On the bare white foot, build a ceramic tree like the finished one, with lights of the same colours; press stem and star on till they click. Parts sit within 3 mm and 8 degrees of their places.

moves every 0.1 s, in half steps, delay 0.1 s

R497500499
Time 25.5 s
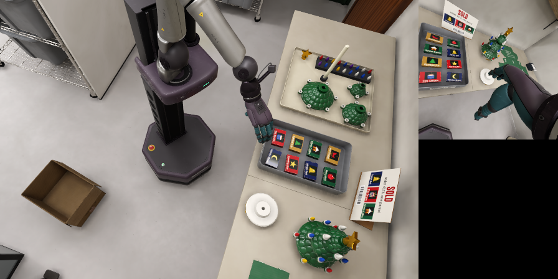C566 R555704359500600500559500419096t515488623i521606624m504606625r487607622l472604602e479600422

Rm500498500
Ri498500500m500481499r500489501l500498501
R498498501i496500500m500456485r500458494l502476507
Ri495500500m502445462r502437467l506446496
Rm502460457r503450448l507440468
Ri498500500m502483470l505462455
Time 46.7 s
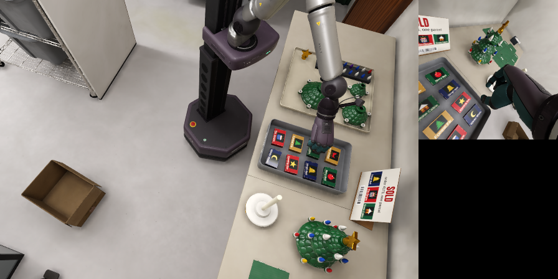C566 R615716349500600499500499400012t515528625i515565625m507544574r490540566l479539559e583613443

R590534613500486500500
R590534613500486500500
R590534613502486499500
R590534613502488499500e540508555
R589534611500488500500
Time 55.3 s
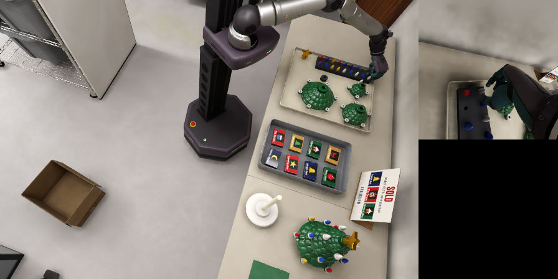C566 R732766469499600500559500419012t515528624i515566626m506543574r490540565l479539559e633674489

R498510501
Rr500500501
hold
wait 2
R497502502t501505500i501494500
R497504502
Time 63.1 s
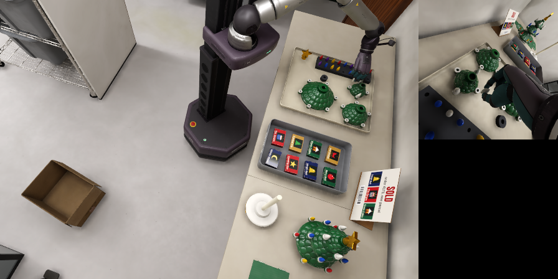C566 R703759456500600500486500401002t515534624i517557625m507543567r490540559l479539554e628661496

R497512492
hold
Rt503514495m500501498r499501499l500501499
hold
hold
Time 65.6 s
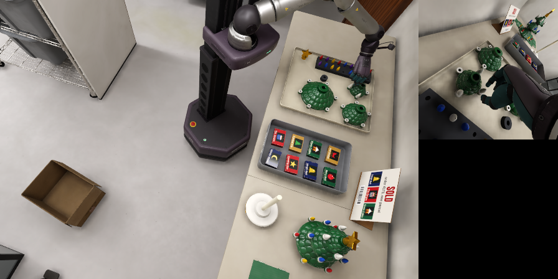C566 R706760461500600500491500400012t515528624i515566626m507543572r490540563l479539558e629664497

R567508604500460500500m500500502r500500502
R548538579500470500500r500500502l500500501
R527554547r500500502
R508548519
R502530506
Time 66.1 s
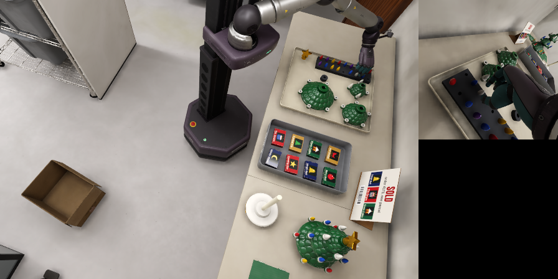C566 R716766475499600500510500400012t515528624i515566626m507543574r490540566l479539559e631675500

hold
hold
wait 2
R497502499t500505500i500495500
R497506499
R497506499t500505500i501494500
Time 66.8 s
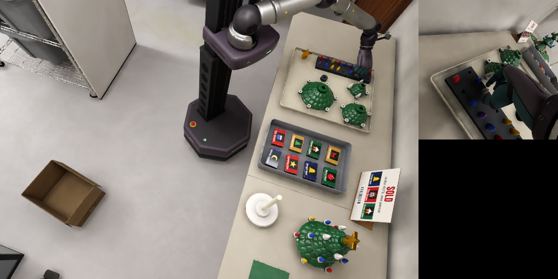C566 R716768475500600500510500400009t515530624i515564626m507543574r490540566l479539559e631677500

Rt500504500i501494500
Rt500504500i501494500
R497494499t500501499i500498499
R498472497t501506498i501493497m500500499r500500499l500500499
R501448487t501512496i502489495m500500497r500500497l501500497
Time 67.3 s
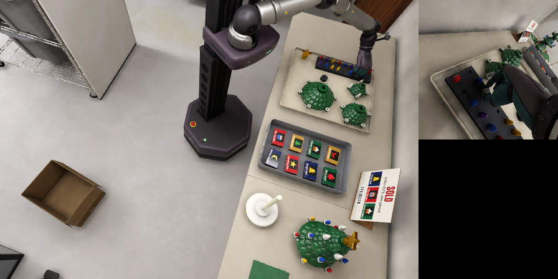C566 R716769475500600500510500400003t515533624i516559626m507543574r490540566l479539559e631676500

R510432454t501515495i502486495
R521434416m500500497r500500497l501501497
R530448383500498500500i502488496m500500497r500500497l501500498
R534466371m500500497l500500498
R530492383t502513496i502487495m500500497r500500497l500500498
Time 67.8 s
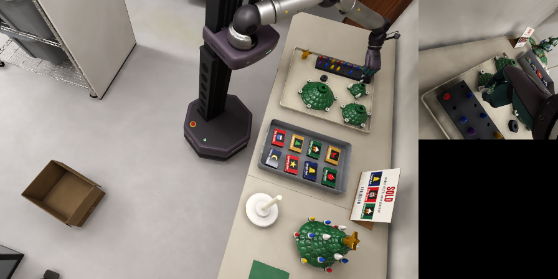C566 R720757462500600500510500401001t515535624i516558625m507543570r490540561l479540555e633672491

R522514408
R513526443m500500497r500501497l500501498
R505522472
Rm500500497l500501498
Rr499501499
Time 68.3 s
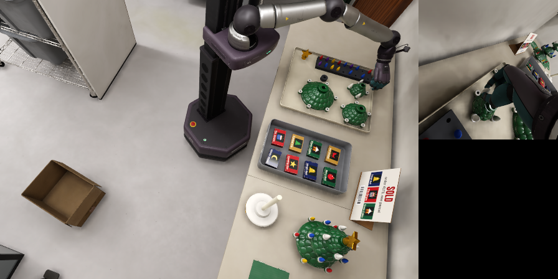C566 R725760447499600500511500401001t515534624i516558625m507544566r490541558l479541552e635679482

hold
Rm500501498r500501499l500501499
R496500501
hold
R497506499r499502499
R499516498
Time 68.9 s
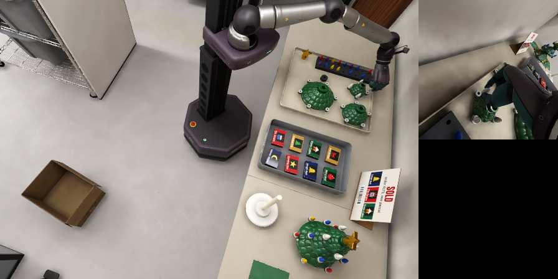C566 R725761447500600500511500401002t515534624i516558625m507545563r490542556l478542551e635679482

R499528498
R497538499
R498534501
hold
R496508501
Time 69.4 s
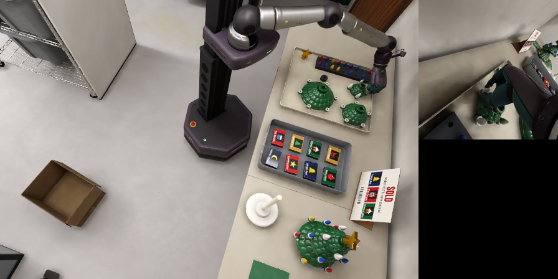C566 R725767446500600500511500401002t515534624i516558625m507545563r489543556l478542551e636686481

R496500501
hold
hold
Rt501507498i501494498
R496500501t501500500i500499500
Rt500498500i500502500
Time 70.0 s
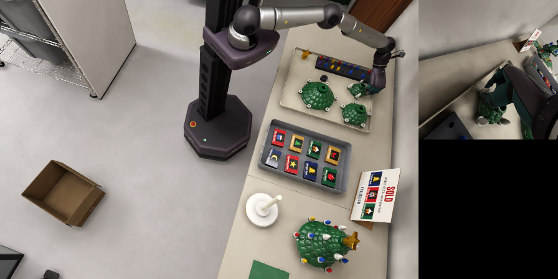C566 R725768446500600500511500401003t515534624i516559625m507545563r489543556l478542551e636686481

Rt500496500i500504500
Rt500495500i500506500m500500502r500499502l500499501
R496494501i499505500m500497504r501496504l501497503
R497470502m500499507r500499505l500499504
R495446511m500500504r500499503l500499503
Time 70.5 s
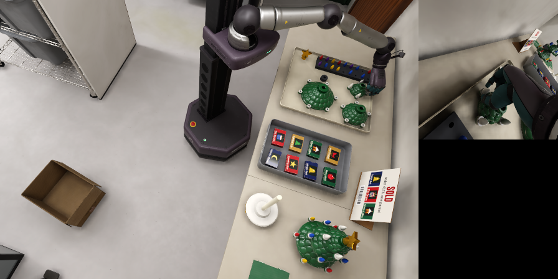C566 R725768446500600500511500401011t515528624i515565625m507543566r490541559l478540553e636686481

R490430543m500500503r500501505l501499505
R485434582m499500502
R481456619l501500504
R479480637m500500502r500500502
R476502644m500500502
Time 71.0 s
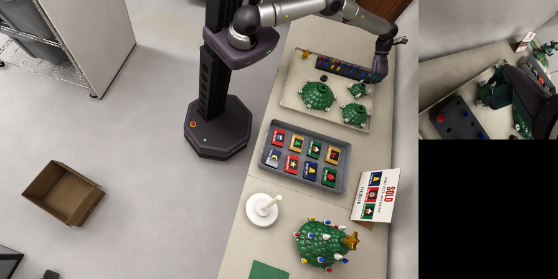C566 R723757463500600500511500401012t515528624i515566625m506543570r490541565l479539559e633675491

R475518639m500500502r500499501
R480538617m500500502r500499501
R486556587502500499500
R490554550m500501502
R494544523
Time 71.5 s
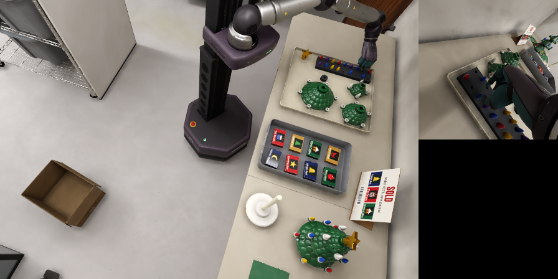C566 R720764485500600500511500401012t515528624i515566625m507543573r490540566l479539560e631682501

hold
hold
R496502501
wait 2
R494502499t500504500i501495500
R496506498
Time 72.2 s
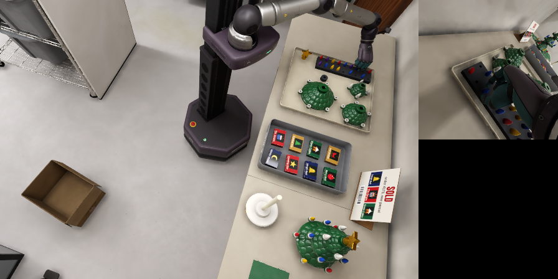C566 R720768486500600500511500401012t515528624i515566625m506543574r490540566l479539560e631685501

Rt500504500i501495500
Rt500504500i500495500
Ri500495500
R496494501t499504500i500495500
R493472497t500504499i501495498r500500499
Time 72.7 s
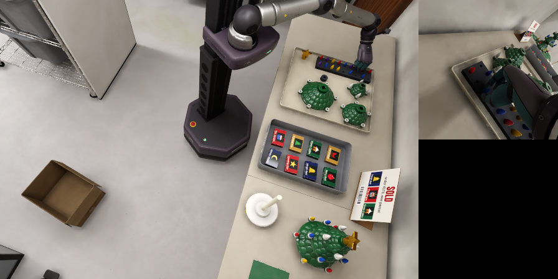C566 R720769486500600500511500401004t515533625i516559626m506543574r490540566l479539560e631685501

R491446489500502500500t501510497i502491496m500500497r500500497l500500498
R474428462500508500500t502514495i503487494
R456426428500514500500i502487495m500500497r500500497l501500497
R439438399500520500500t502514495i502486495m500500497r500500497
R430454381500522500500m500500497r500500497l501501498
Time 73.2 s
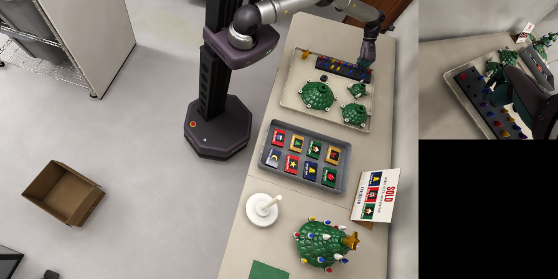C566 R716758479500600501506501400002t515534624i517558625m507544571r490540563l479539557e629668501

R427468373498524501500m500500497r500500497l500500498
R426478372498524501500
R425484370498526501500t502513496m500500497r500501497l500500498
R425488370500526500500
R425492370500526500500m500500497r500501498l500501498
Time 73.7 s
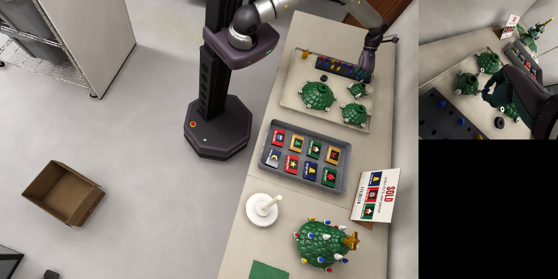C566 R702753453500600500489500401001t515535624i517558625m507544566r490541559l479540554e627654494

R426500372500524500500
R431516380500522500500m500501498r499501498l500501498
R439534394500518500500
R456542428500514500500
R473542460r500502499l500501499
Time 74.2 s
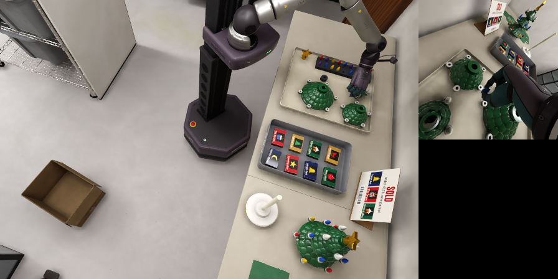C566 R688756428500600501474501404002t515534624i517558625m507545563r490542556l478541551e627652485

R487530485
hold
hold
hold
hold
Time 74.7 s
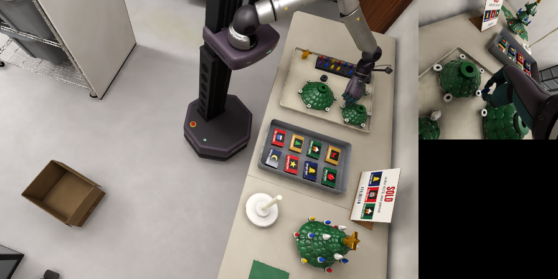C566 R686761425500600501471501404002t515534624i517558625m507545563r490543555l478542550e629655484

R498510501
R501522502e508518494
R501534502e512526492
R500536500e511528495
R497528499e508522497
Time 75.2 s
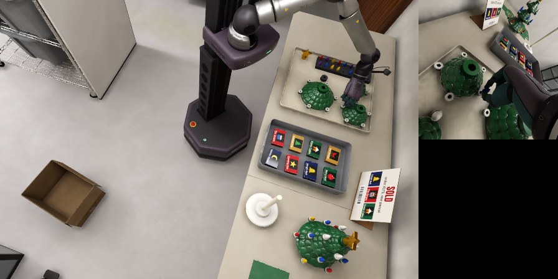C566 R687765425500600501471501404002t515534624i517558625m507545563r490543555l478542550e630658484

Re504514499
hold
Rt503513496m500500499
hold
hold
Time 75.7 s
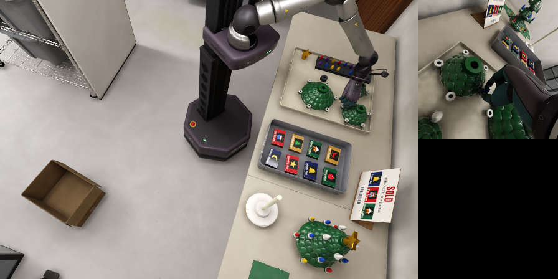C566 R687767425500600501471501404002t516534624i517558625m507545563r490543555l478542550e630659483

R497500502t501507498i500493498
Rt499500500i500500501m500500501
R498502501t499498500i500502500
R497500499t499496500i500503499
Rt500494500i500506499m500500502r500499502l500499501
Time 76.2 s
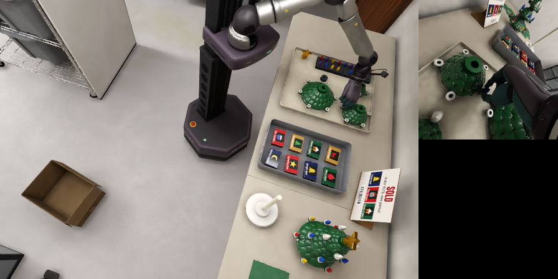C566 R687768425500600500471501404006t515532624i517560625m507545563r490543555l478542550e631660484

R497494499i499506500m500499505r500498506l501498505
R498472504t500498500m500499504r500499504l500499504
R501446512500496500500i499501500m500498505r500498506l501499505
R510434547500486500500m500498504r500499505l501499504
R518438584500472500500m500499504
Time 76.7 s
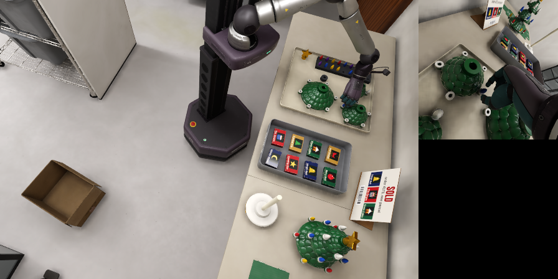C566 R687762427500600501473501404011t515528624i515566625m507542570r490540563l479540557e629655485

R527456619498460501500r500500502l500499502
R531474636497454499500m500501502r500500502l500500502
R533488642500450500500l500500501
R534496644500450500500m499501502
R533502642500448500500
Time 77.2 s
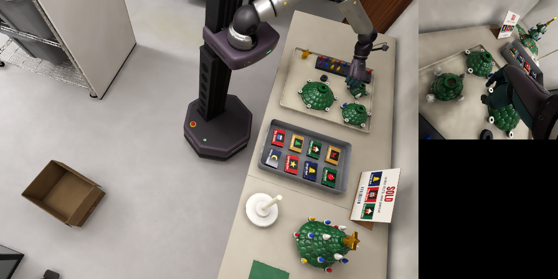C566 R694756453500600500504500400012t515528624i515566625m507543573r490541566l479539560e623649499

R533506642500448500500
R534510644500448500500
R532516640500450500500
R529530630500456500500
R526542615501466497500
